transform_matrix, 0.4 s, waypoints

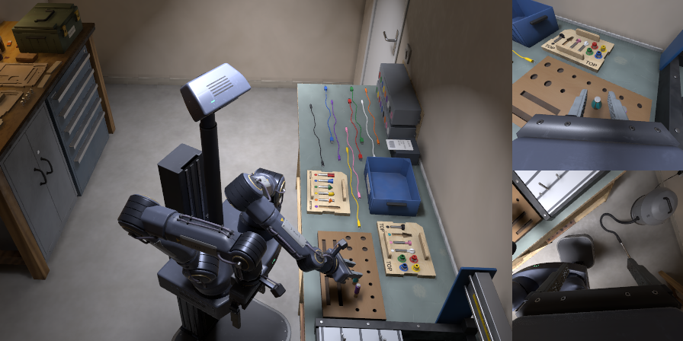R 312 -320 357, 0 0 -100, 0 -100 0, 110. L 459 124 106, 50 62 -60, 78 -63 0, 38. Base. Camera 685 -892 1426, -39 64 -66, 85 52 0
right matrix: 1.000 -0.001 -0.002 0.312 -0.001 -1.000 0.002 -0.320 -0.002 -0.002 -1.000 0.357; gripper: 0.110
left matrix: 0.377 0.779 0.502 0.459 0.466 -0.628 0.624 0.124 0.800 -0.001 -0.599 0.106; gripper: 0.038
base: 0.000 0.000 0.000

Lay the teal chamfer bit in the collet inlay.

right matrix: 1.000 0.000 -0.001 0.312 0.000 -1.000 0.001 -0.319 -0.001 -0.001 -1.000 0.357
left matrix: 0.362 0.782 0.507 0.459 0.460 -0.623 0.632 0.122 0.810 0.004 -0.586 0.051
